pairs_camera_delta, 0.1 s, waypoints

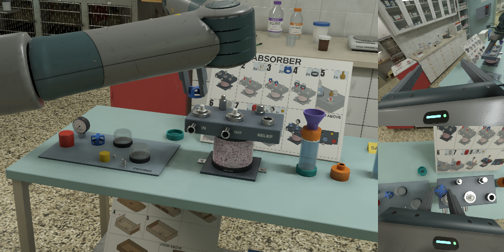R 17 -99 1233, 15 75 65, 88 20 -42, 39. L -522 -379 1264, 80 1 60, 52 48 -71, 128. Base. Camera 575, 3 -93 -37

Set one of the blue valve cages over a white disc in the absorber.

R: position x=+92 y=+3 z=-60 rotation rx=+0.3 ry=-8.5 rz=-3.2 grip=-2 | L: position x=+0 y=+0 z=+1 rotation rx=+0.0 ry=+0.0 rz=+0.0 | base forward=-1 left=+0 turn_left=+0.0
